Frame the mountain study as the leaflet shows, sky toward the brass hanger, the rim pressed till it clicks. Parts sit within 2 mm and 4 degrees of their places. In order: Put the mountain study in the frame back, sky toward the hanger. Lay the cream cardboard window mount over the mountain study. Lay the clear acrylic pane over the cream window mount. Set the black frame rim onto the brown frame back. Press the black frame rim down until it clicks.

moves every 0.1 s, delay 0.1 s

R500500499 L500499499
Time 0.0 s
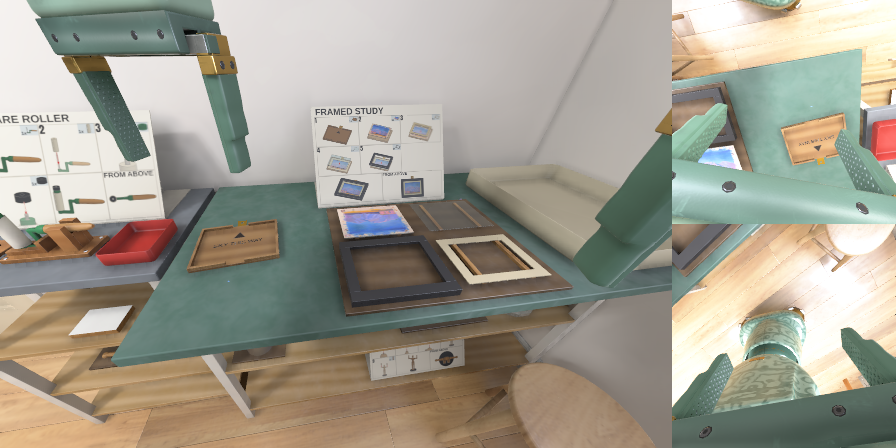C536 R552526266500600499596500474110e612498235 L465521300500600499403500526110e401496282

B501500499
B503501498
R500499500 L500500500 B507501496
B510502494
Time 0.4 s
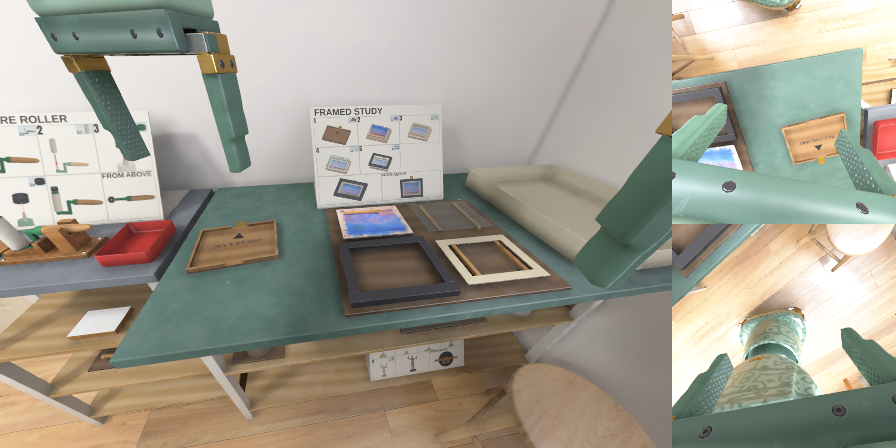C536 R552526266500600499596500474110e612498236 L466521300500600499403500526110e402496282

B513502491
B516502489
B518503488
B520504487
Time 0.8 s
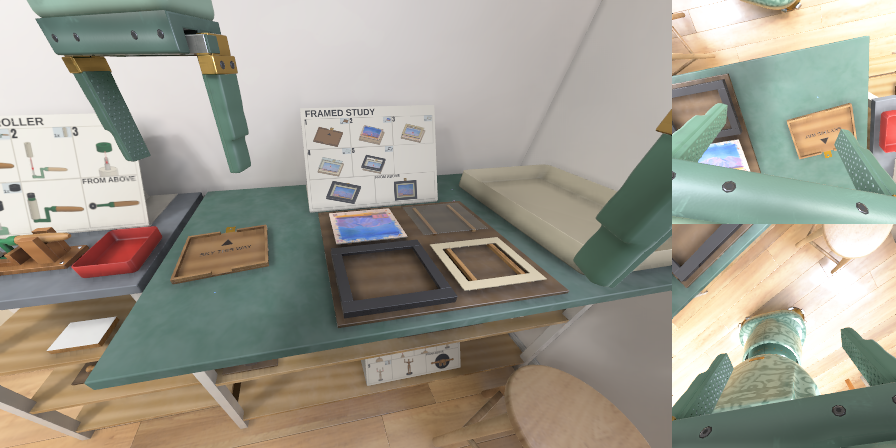C536 R552526266500600499596500474110e612498235 L465521300500600499403500526110e401496282

B522504486
B523503486
B523503485
B522503485
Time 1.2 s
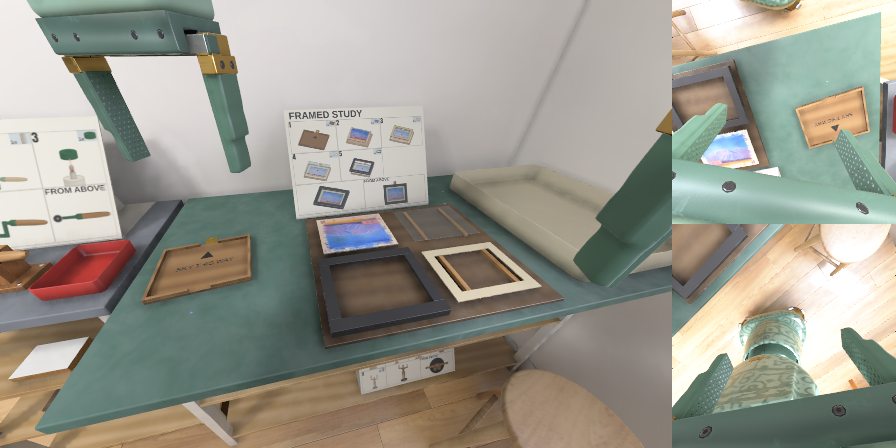C536 R552526266500600499596500474110e612498235 L465521300500600499403500526110e401496282

B521504486
B520504487
B519503488
B516502490
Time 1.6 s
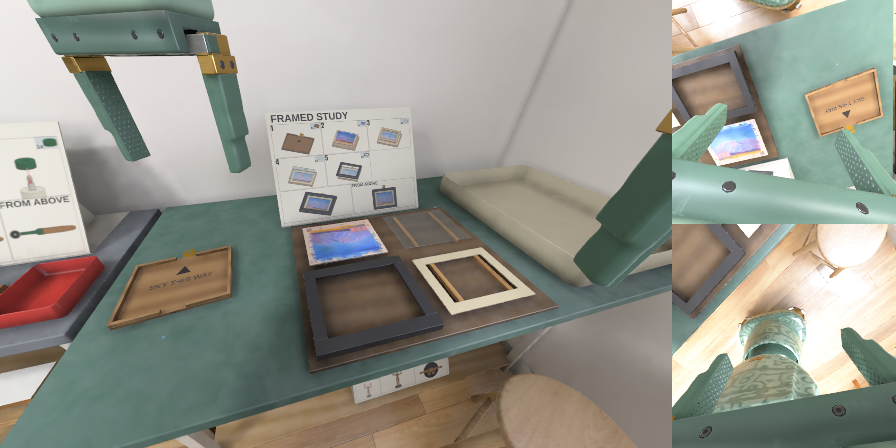C536 R552526266500600499596500474110e612498235 L466521300500600499403500526110e402496282

B513502491
B510502493
B507501496
B504501498
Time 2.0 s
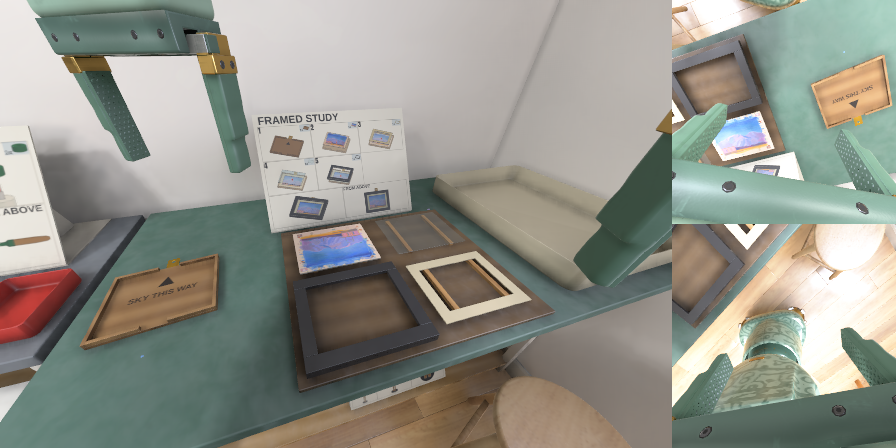C536 R552526266500600499596500474110e612498235 L466521300500600499403500526110e401496282

hold
hold
hold
hold
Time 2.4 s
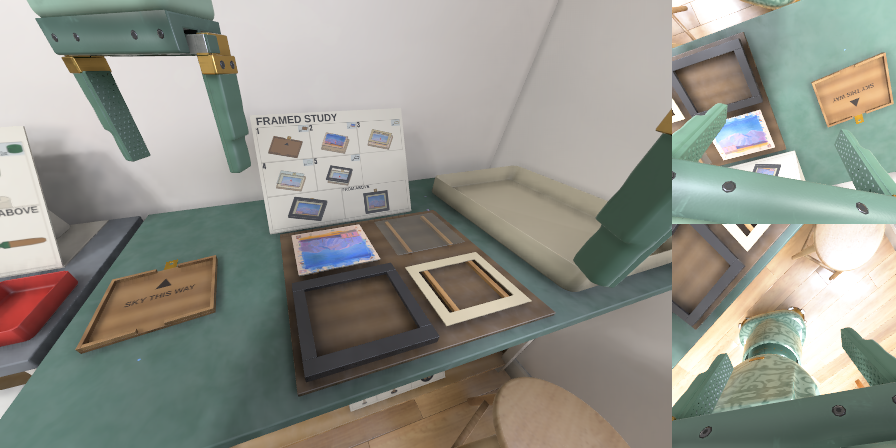C536 R552526266500600499596500474110e612498235 L466521300500600499403500526110e401496282

R498503501501506500460 L501503504501495500460
R494506503501514500460 L503507510501488500460
R490512507501526500460 L507514520501477500460
R486518510500536500478 L509519527500468500460
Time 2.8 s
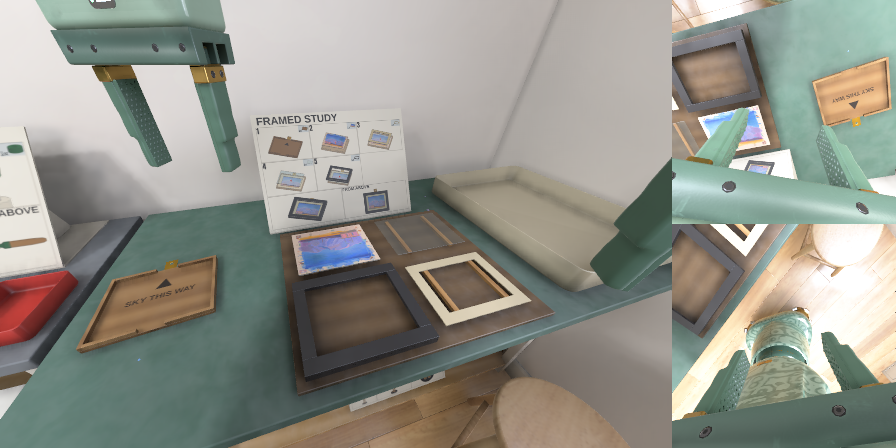C536 R549529268500600500589500455065e611499238 L467524305500600500400500509052e403498285

R483521512500543501500 L511523531500462500460
R482522513500545501500 L511524531500460499470
R482522514500546501500 L512524531501460499500
R481522515500547501500 L512524530501460500500
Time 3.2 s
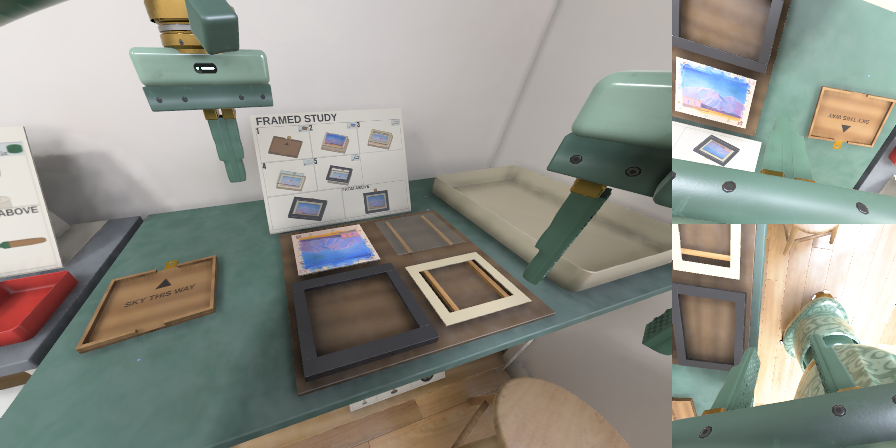C536 R542538273500600500545500411052e608504248 L472534318500600499411500454000e408503292

R481521516501547500500 L512525530501459500500
R481521516501546500500 L512525529501459499500
R481522517501546501500 L512524528501459499500
R482522518500546501500 L513524527501460499500
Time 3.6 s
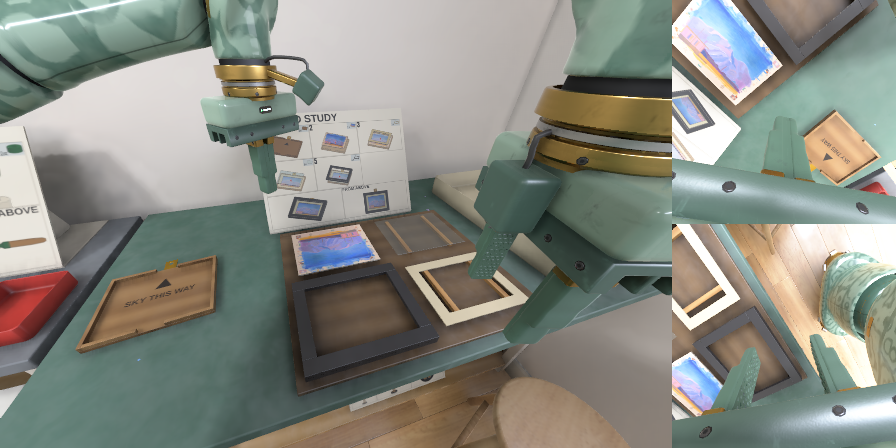C536 R534548280501600500480500402052e602509257 L477545330500600499452499413000e414509299

R482522519500546501500 L513524526501460500500
R481522520500546501500 L512524525501460500500
R481522521501546501500 L512524524501459499500
R482522522501546500500 L512524524501459499500
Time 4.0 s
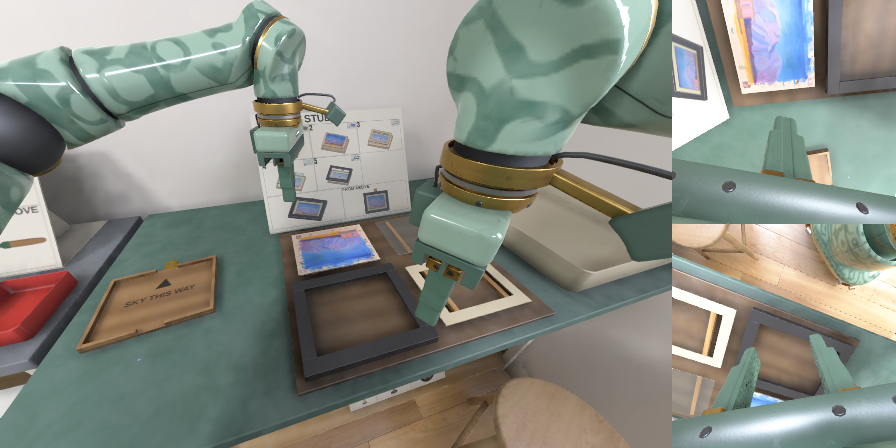C536 R526557289500600499423500436052e595516266 L482555341500600499508499400000e421516305

R482522522501546500500 L511524523501460500500
R483522523501547501500 L511524523501460500500
R483522524500547501500e481524516 L511524522501459499500
R483521525500546501500e480525515 L511524520501459499500
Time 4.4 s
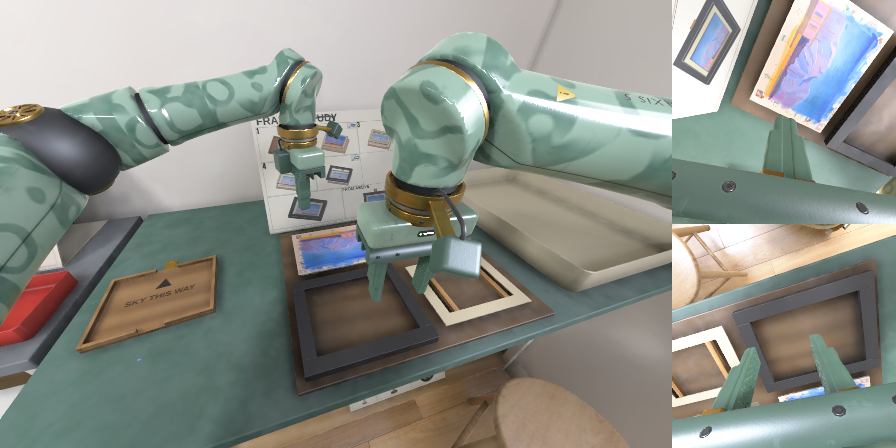C536 R519567299500600499400500498052e587524273 L487566351500600499562499421000e429524309

R483521526500546500500 L510524520501459500500
R484521526501546500500 L510524519501460500500
R485521527501546500500 L510522519501460500500
R485518527501546500500 L509519518501460500500
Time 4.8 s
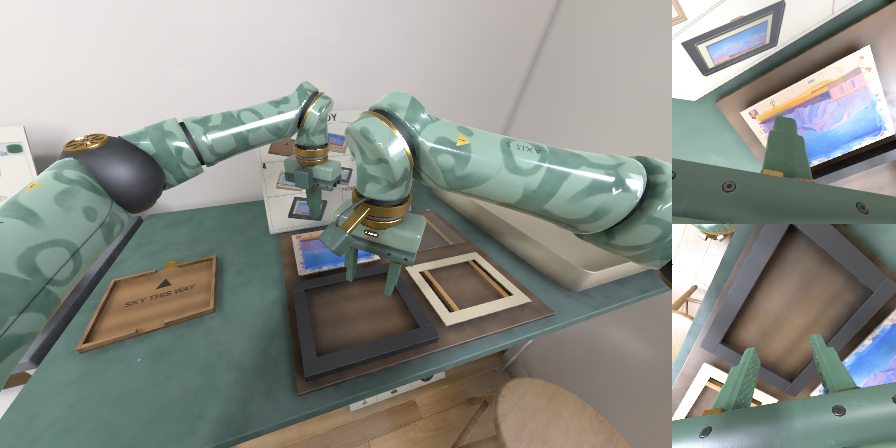C536 R512576310500600499420500560052e577533278 L492576359500600499595500469000e437531312

R486513527500545500500 L508512517501461500500
R487508526501541500500 L507506515502464500500
R490503520501532500500 L505502511502472500500
R494501512501521501500 L504500507501482500500
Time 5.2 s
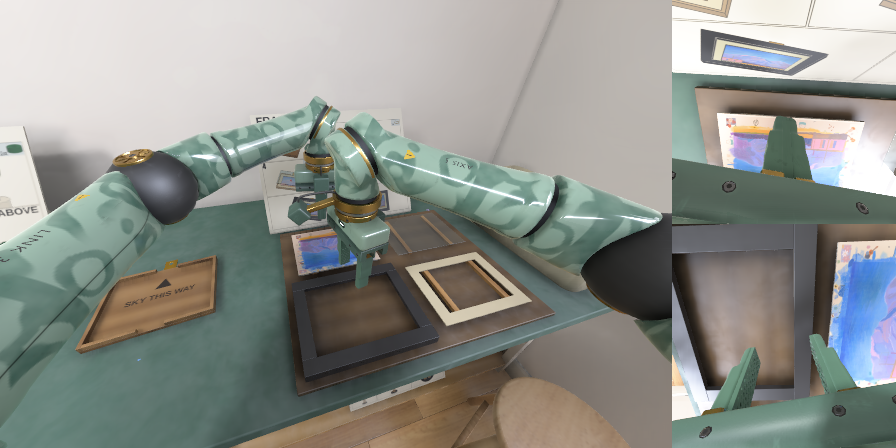C536 R507581320501600499465501594052e567537280 L495580365500600500598500519000e446534312

R498500506501510501500 L501499503500491500500
hold
hold
R499498499
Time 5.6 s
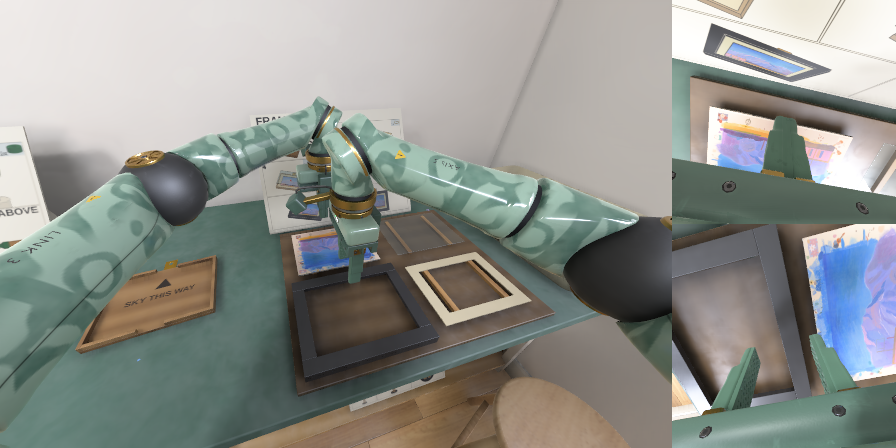C536 R507581322500600500474500597052e566538281 L495580366500600499596500527000e447535312

hold
hold
L500498499
R500498499
hold
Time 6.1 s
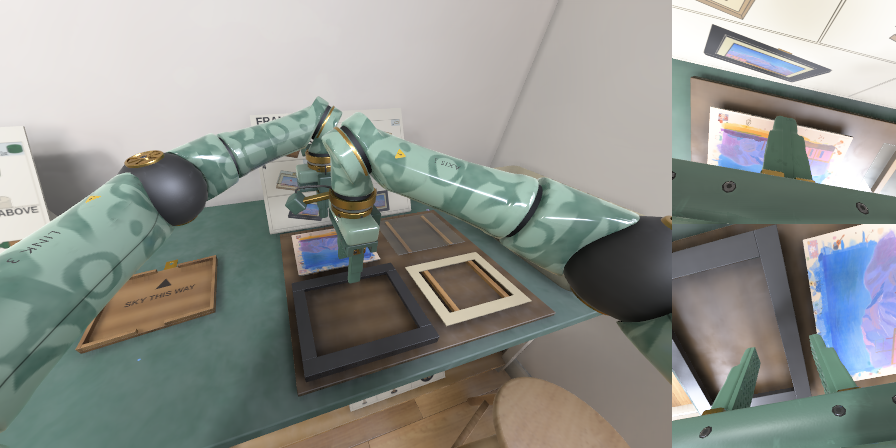C536 R506581322500600500474500596052e566538281 L495580366500600500596500526000e447534312

hold
hold
R499504499 L501504499
R499510499 L502509499
R499517499 L503515500501501500500
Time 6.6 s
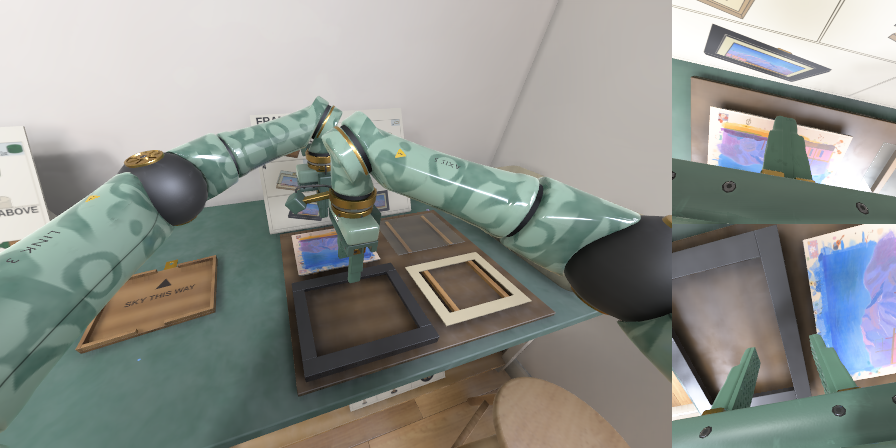C536 R506582322500600500474500596052e566539281 L495581366500600500596500526000e447536312

R500520499 L503518500
R500518499 L502517500
R499514499500501500500 L501514499
R499509500 L500508498
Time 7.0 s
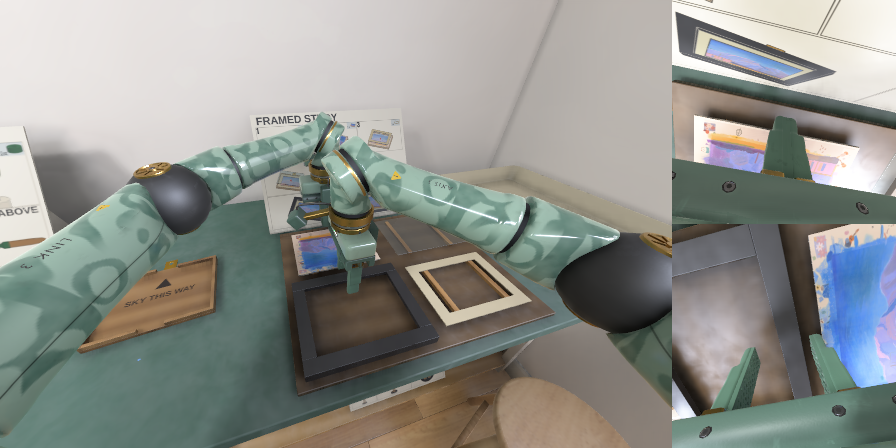C536 R506589321500600500474500596052e567544281 L496588366500600500597500526000e447540312

R499504501 L500503497
R499501504 L501500496
R499499505 L502499494
R499497504 L501498494
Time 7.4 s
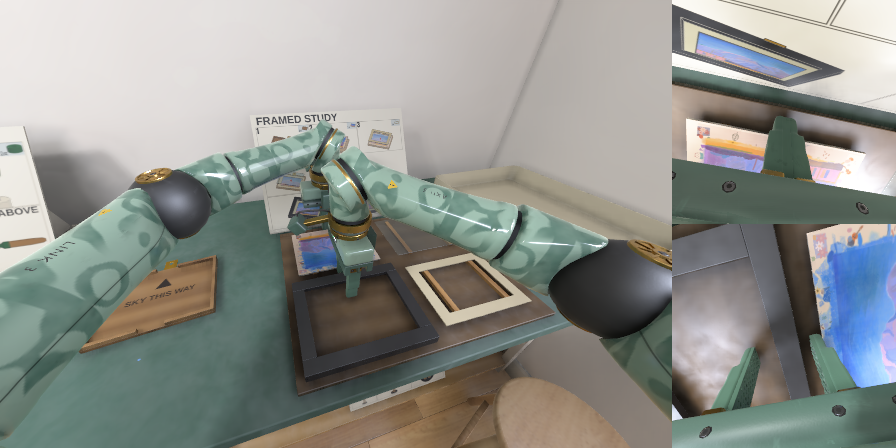C536 R506591323500600500474500597051e566544281 L496590365500600501597500526000e446540313

R499495504 L502495494e499502500
R499486504501500500500 L503486494
R500478503 L503479494
R500476503e498488500 L503477494
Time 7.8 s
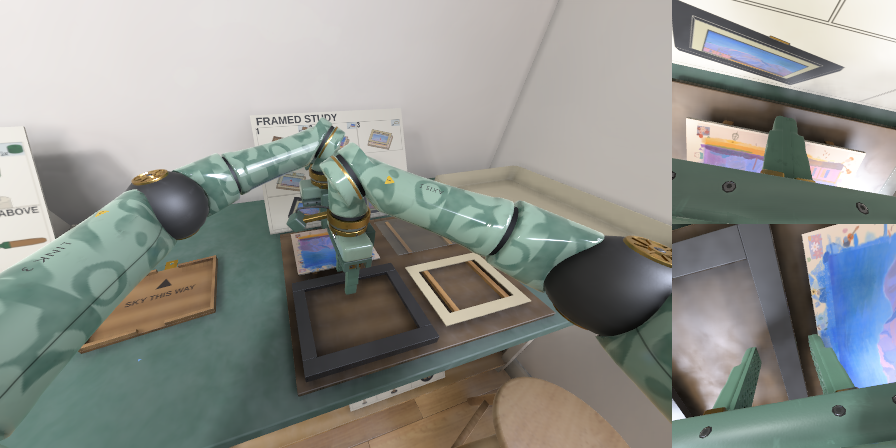C536 R505588323500600498474502597050e564541281 L496586365499600502597500526000e445539312

R500481504e498492500 L503482494
R500489505 L503490495
hold
hold
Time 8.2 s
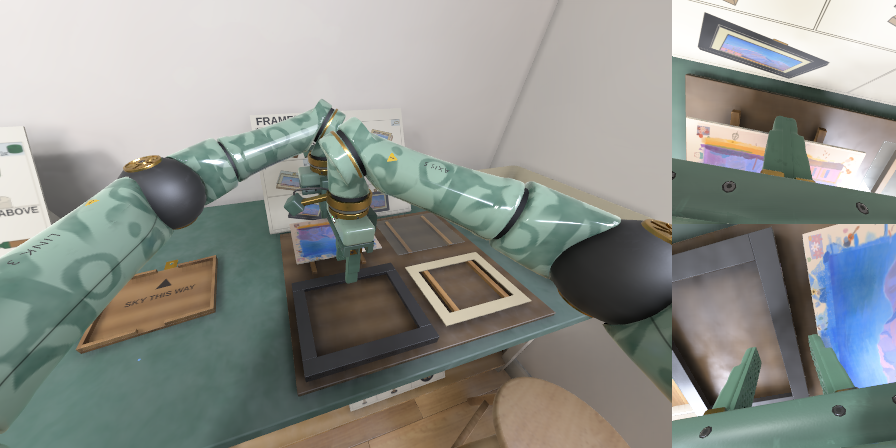C536 R506582323500600498474502597050e564539281 L496581365499600502597500526000e446536312

R499498503
R500498503503499500500 L503499494498500499500
R506498502503497500500 L505499492498497499500
R515498501502493500500 L507499489498493499500
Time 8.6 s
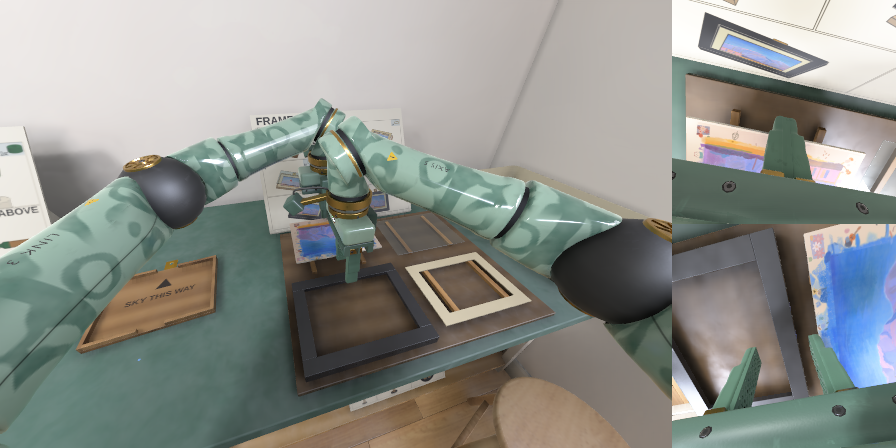C536 R506582322501600499472502596050e565539281 L497581365500600502596500528000e446536312

R529498498502487500500 L513499483498487499500
R540498496502482501500 L517499478498482499500
R547497495502478501500 L520499473498479499500
R548497496502477500500 L521499472498477499500
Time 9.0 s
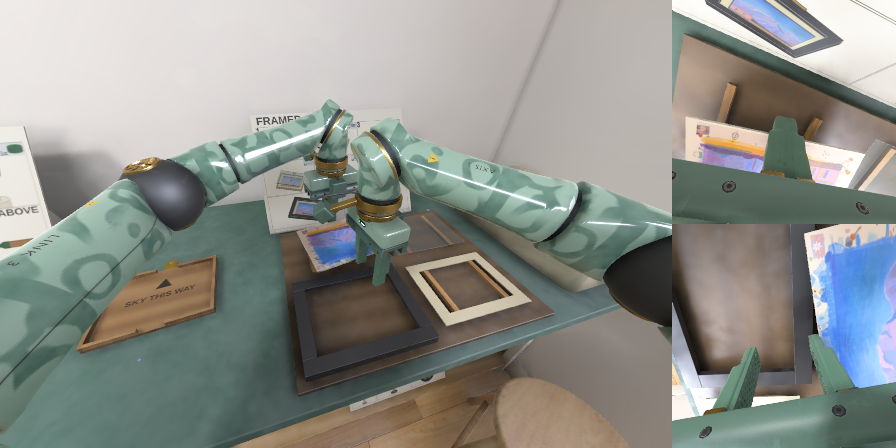C536 R521582320500600499451501587050e580538278 L502581358499600502587499549000e445537312

R547497497502477500500 L522499470498477499500
R546498498501476500500 L523500469498477499500
R545498499501476500500 L524499468499477498500
R543498499501477500500 L525499468499477498500
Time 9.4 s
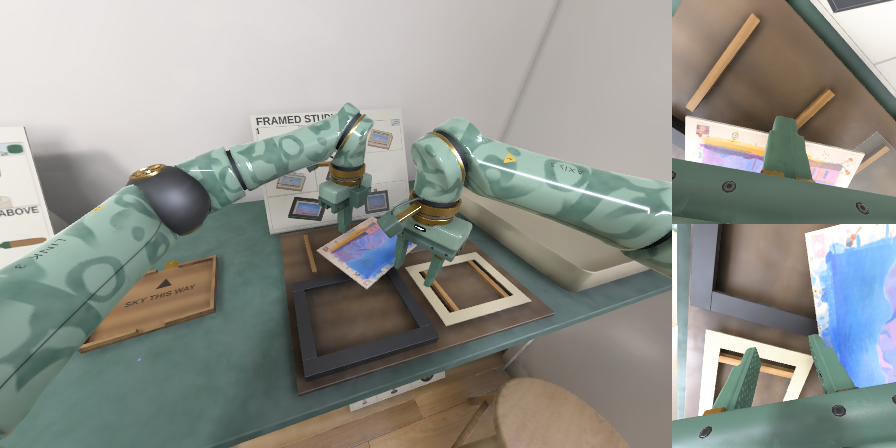C536 R541582319500600499425501566050e595535271 L510581348499600502566499575000e447540312

R540498500501477500500 L526499467498478498500
R537498501501478500500 L526499469498479499500
R527498501501484501500 L521499475499484499500
R515498501501489501500 L515499482499490499500e508499499
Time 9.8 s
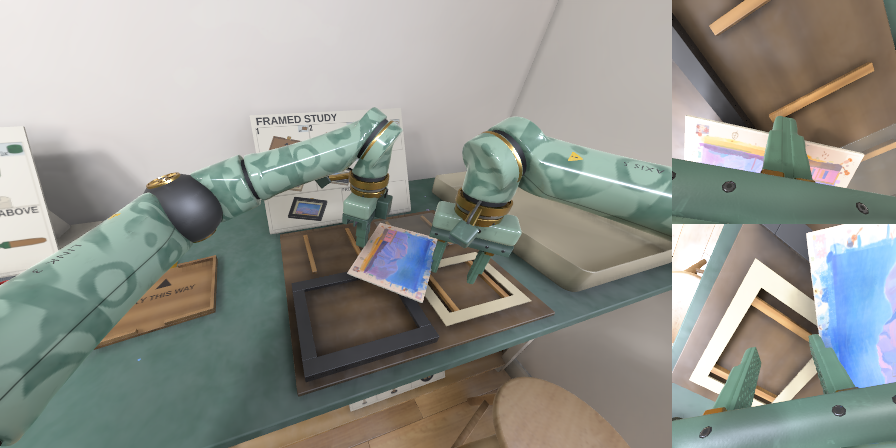C536 R557582319501600499409501542050e605533265 L518581337499600501541499591000e451542312

R505498501 L509499490
hold
R497498500 L504498496499500498500
hold
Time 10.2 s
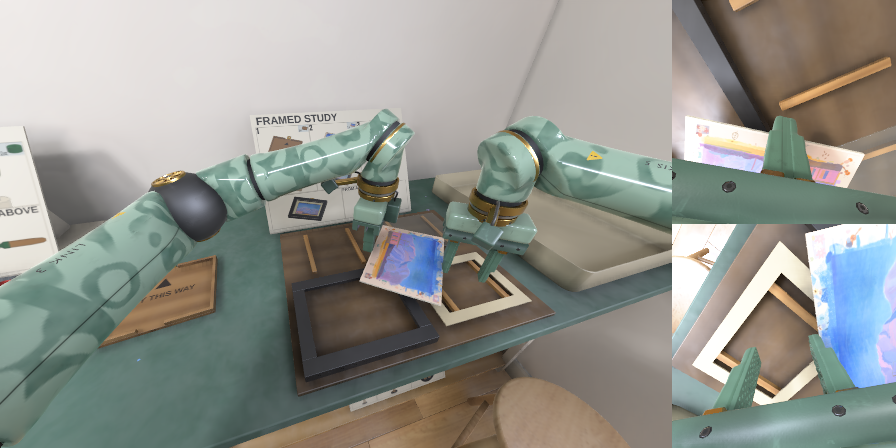C536 R559581319501600500407501538050e606533263 L519581335499600501537500593000e452541312

hold
hold
B500499504
L503499497 B501498510
B501496518
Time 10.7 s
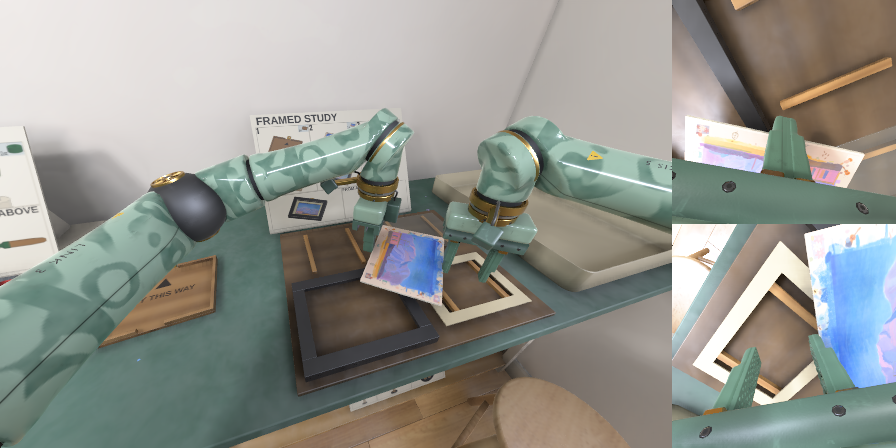C536 R559581319501600500407501538050e606533264 L519581335499600501537500593000e451541312

B501494526
B501492534
B502490541
B502489547
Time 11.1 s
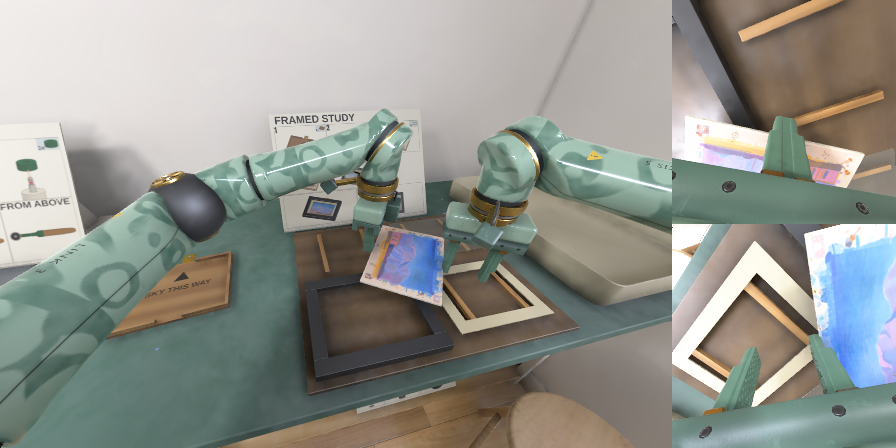C536 R559581319501600500407501538050e605533265 L519581335499600501537500593000e450541311

B503487554
B503486560
B503485566
B504484570
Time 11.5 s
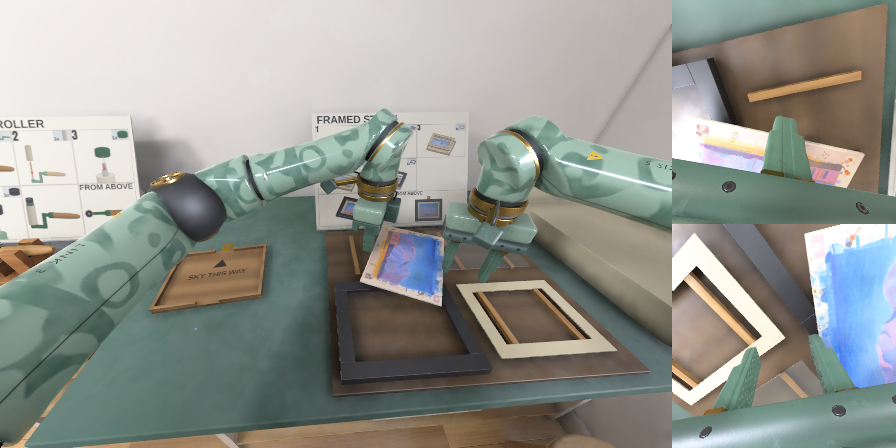C536 R559581319501600500407501538050e605533266 L519581335499600501537500593000e449541311

B504482575
B504482579
B505481582
B505480584
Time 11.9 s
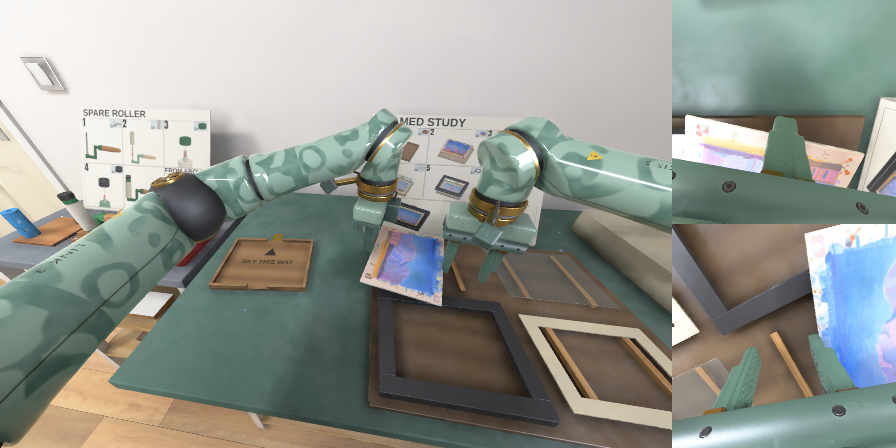C536 R559581319501600500407501538050e605533267 L519581335499600501537500593000e449541311

B505480586
B505480587
B505480588
B505480587
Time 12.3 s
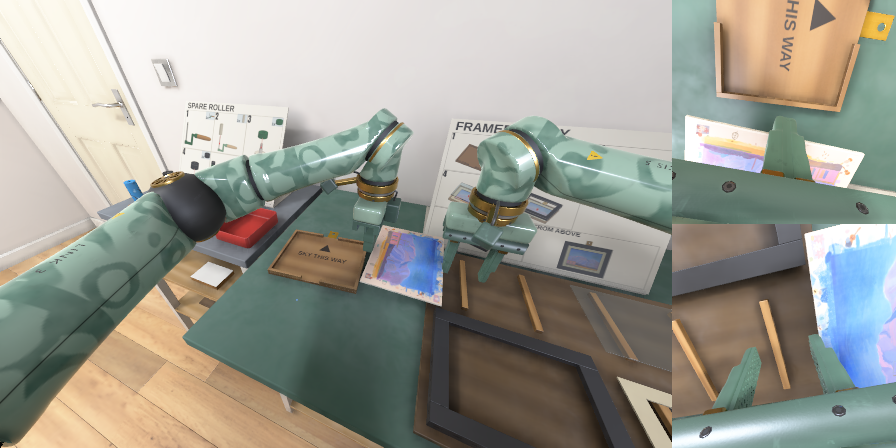C536 R559581319501600499407501538050e605533267 L519581335500600501537500593000e449541311

B505480586
B504480584
B504481582
B504482579
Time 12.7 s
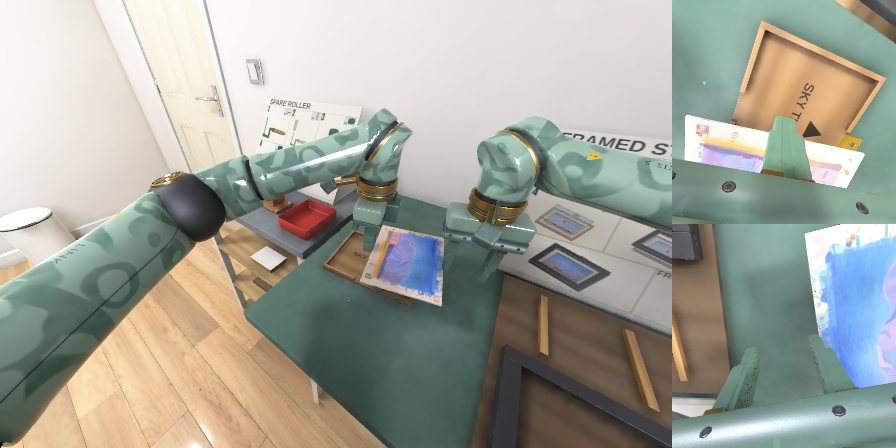C536 R559581319501600499407501538050e605533267 L519581335500600501537500593000e449541311

B504483575
B504484570
B504485565
B503486560
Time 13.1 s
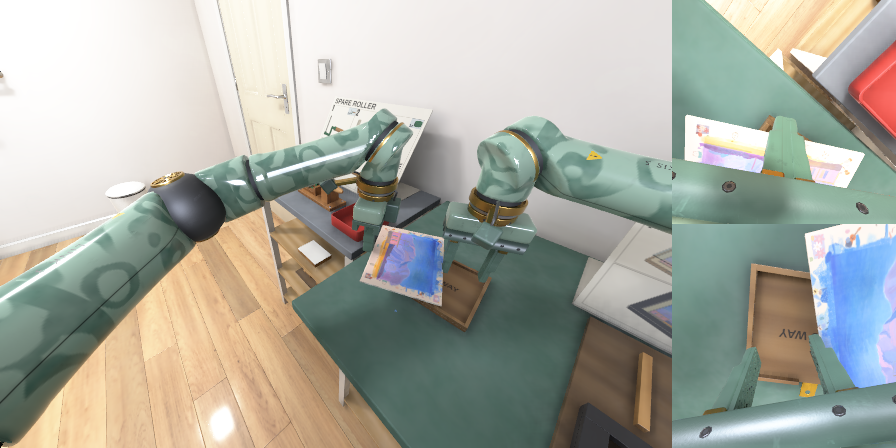C536 R559581319501600499407501538050e605533266 L519581335500600501537500593000e450541311

B503487554
B502489547
B502491540
B501492533
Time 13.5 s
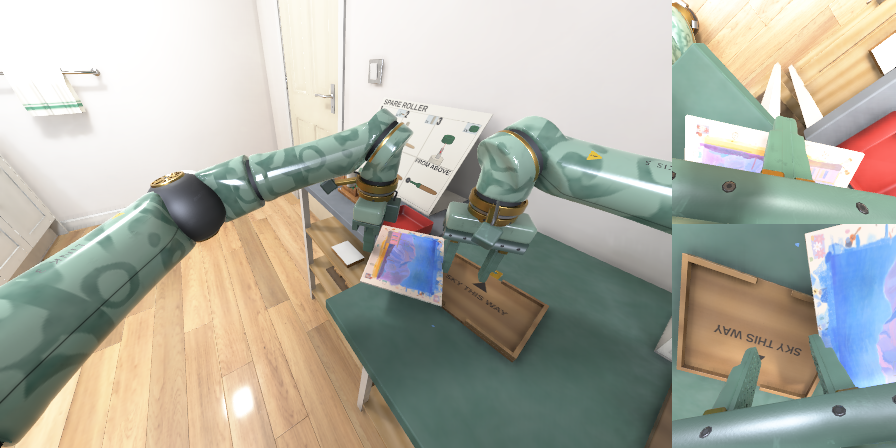C536 R559581319501600499407501538050e605533265 L519581335500600501537500593000e450541311

B501494526
B501496518
B501498510
hold
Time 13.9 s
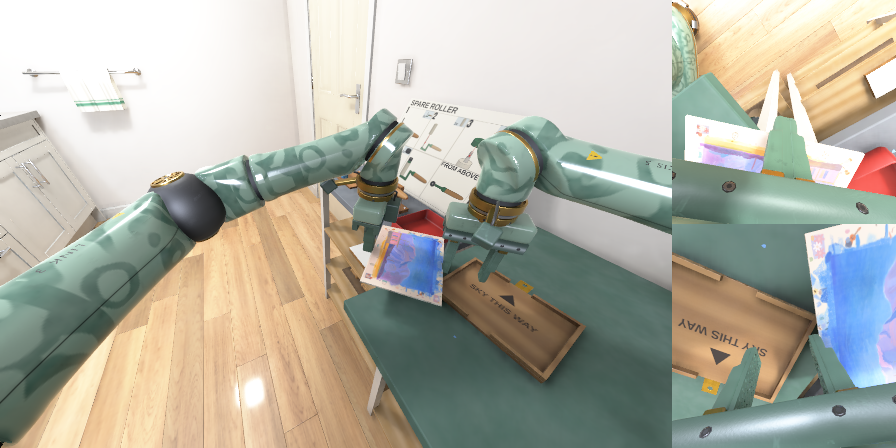C536 R559581319501600499407501538050e606533264 L519581335500600501537500593000e452541312

hold
hold
hold
R505499500500497500500 L504499495500497500500
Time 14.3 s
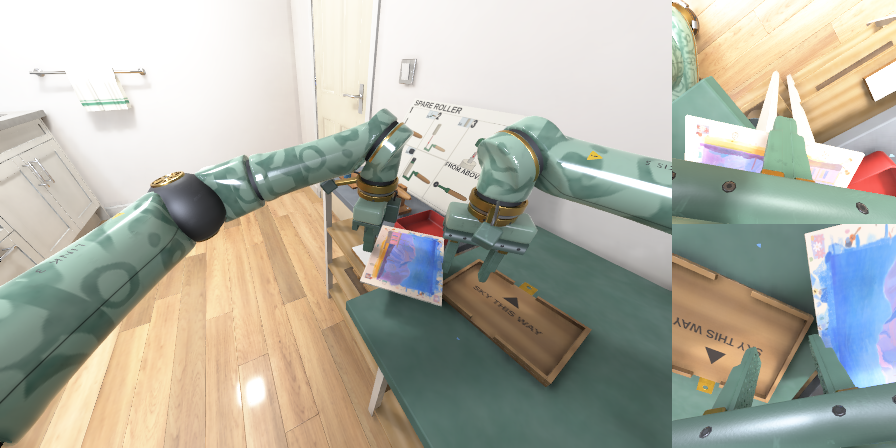C536 R559581319501600500407501538050e606533263 L519581335500600501537500593000e452541312

R512499500500493500500 L509499490500493500500
R522498500500488500500 L518499482500488499500
R529498500500483501500 L526500475500483499500e517501496
R533498500500479501500 L531500470500479499500e524500495
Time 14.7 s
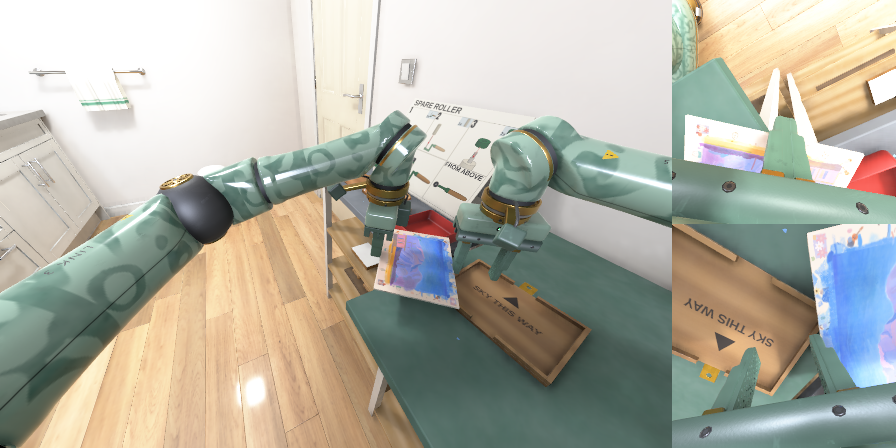C536 R568581319502600499403502523051e610531260 L526581329499600501521500598000e457542311

R534498501500478501500 L534499468500478499500e528499493
R532498502500477500500 L536499468500478499500e531499491
R530498501500477500500 L538499468500478498500
R528498500500477501500 L540499468500478498500
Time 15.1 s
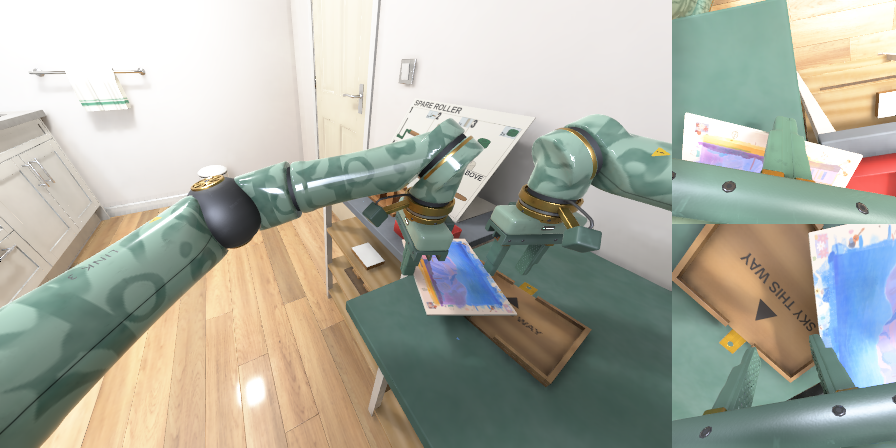C536 R583581320502600499400502491050e614530255 L539581316498600501489499599000e469541308

R526498500500478501500 L542500469500479498500
R523502500500479501500 L541502472501480498500
R518506499499481501500 L538505475501482498500
R512511498499484502500 L532508481501485498500
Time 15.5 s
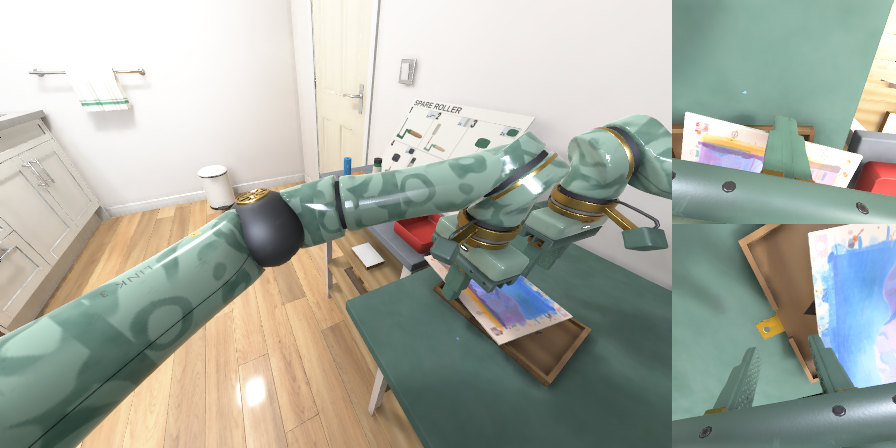C536 R595582321503600500407503462049e617529252 L554583304497600500461499592000e484543300

R507515497499488502500 L527511486501488497500
R503513497499492502500 L520510491502492497500
R499509497499494502500 L514506496502495497500
R495504496 L509502500
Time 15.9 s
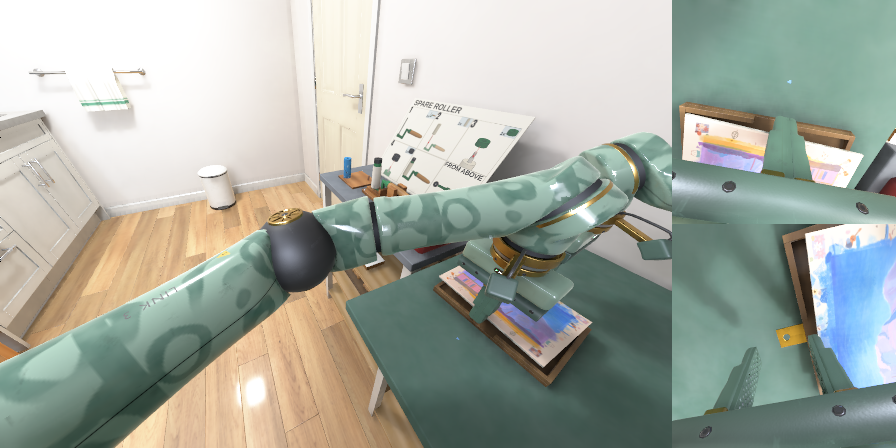C536 R599587321503600501413503451049e619532250 L561587298497600499450499586000e490546295

hold
L504499503
hold
R493501496
R494504498498498502500 L503501501502498498500
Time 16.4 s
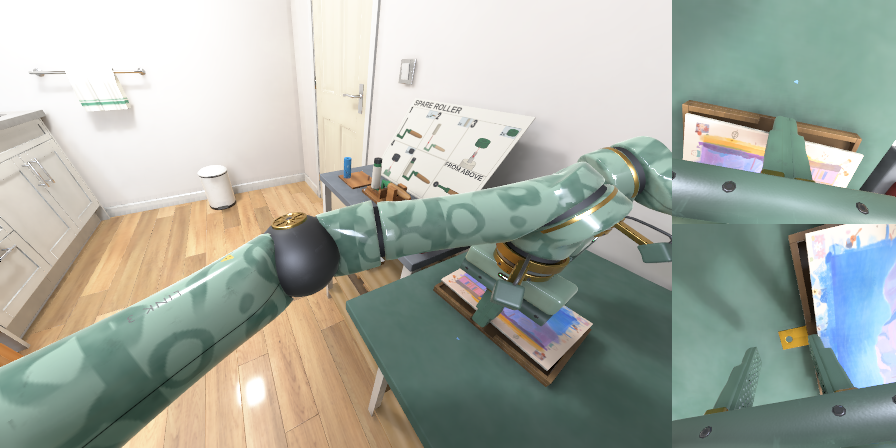C536 R600587321503600501413503450049e619532250 L561588298498600499449500586000e491546295

R495508499498496502500 L503505499502497498500
R495510500498496502500 L503507499501497498500
R496509499499497502500 L502507500501497498500
R497506499 L501504500
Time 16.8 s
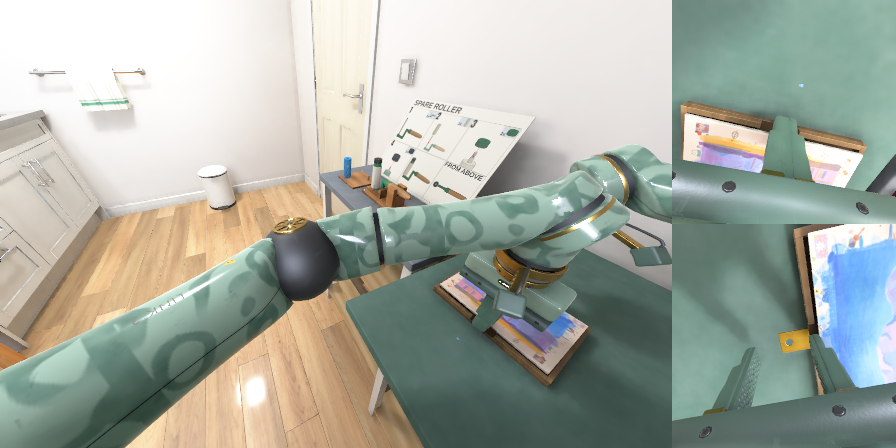C536 R600591322503600500416502447050e618534251 L561590297498600499445500584000e491549295

L501502501
R497501498
R497500498
hold
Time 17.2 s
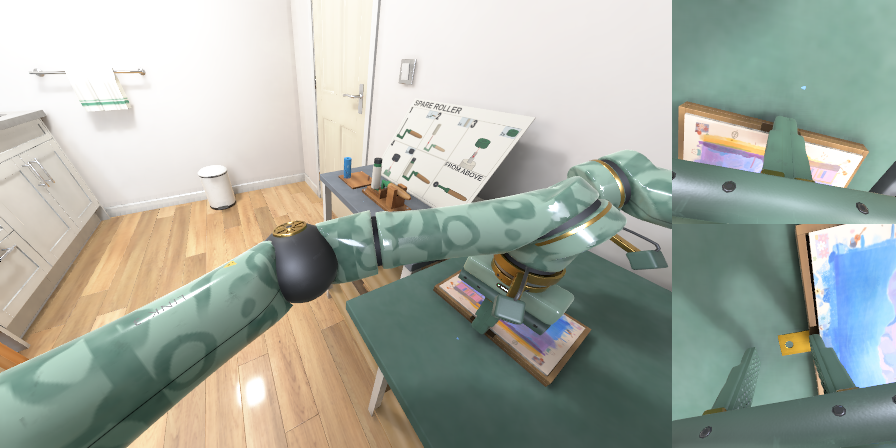C536 R600592322502600500416502446051e618534251 L562591297499600500445500583000e490549295

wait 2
L502501502
R498499499499499501500 L502502502
L502503502
R498500499 L502504502
L501503501
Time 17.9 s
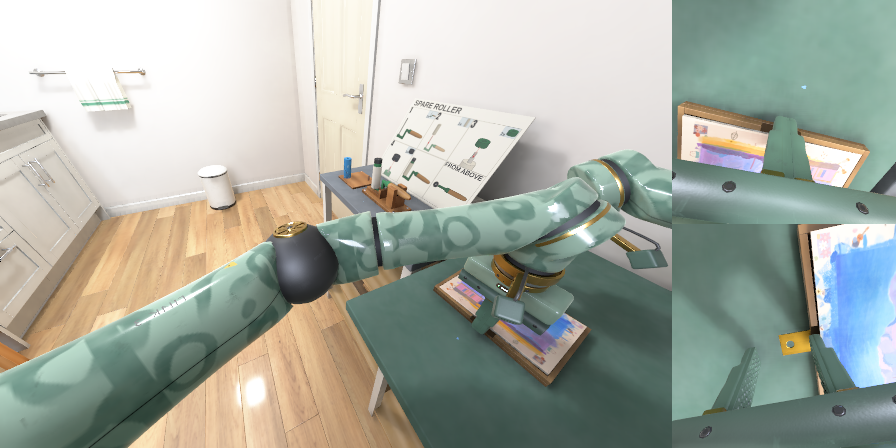C536 R600592322502600500416502446051e618534252 L562592297499600500445500583000e491550295

R498500498
L500501500
R499500499 L498501499
R500499500 L497500498
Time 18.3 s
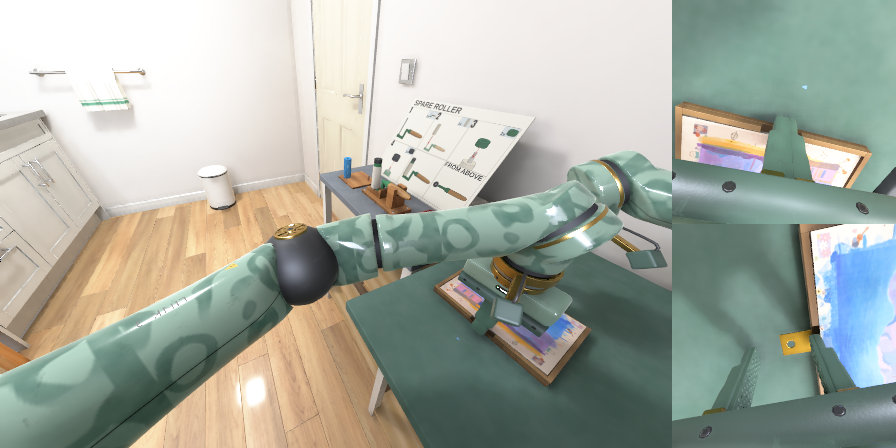C536 R600592323502600500416502446051e618534252 L562592297499600500445500583000e490550295

R501494501 L497495498
R501487501 L497488498
R501477500 L498478498
R500472499 L500472499
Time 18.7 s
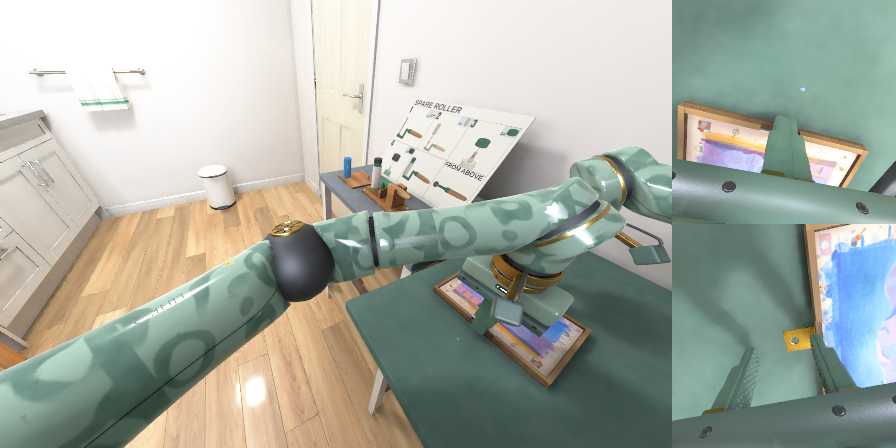C536 R600589323501600499416501445052e617532252 L561589297500600500445499583000e489548296

R499475499 L500474499
R499481500 L500481499
R500490500 L500490500
R500496499 L500496500
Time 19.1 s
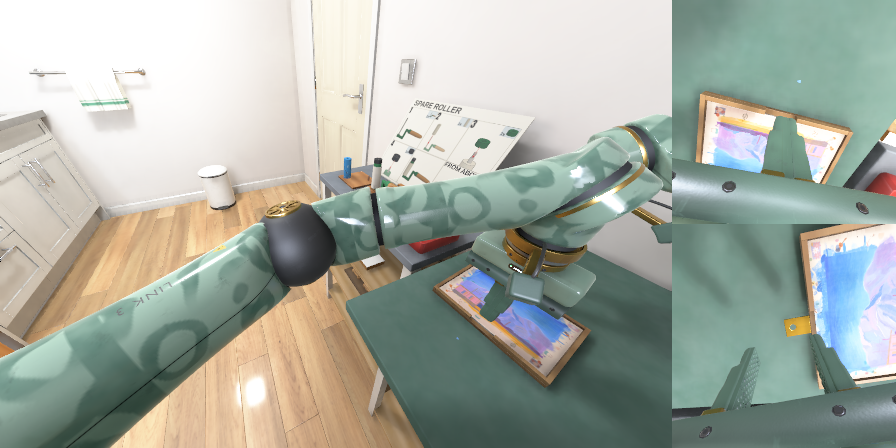C536 R600580323501600500416501445052e617528252 L561580297500600500445499583000e490542295

hold
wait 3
L499500500
hold
hold
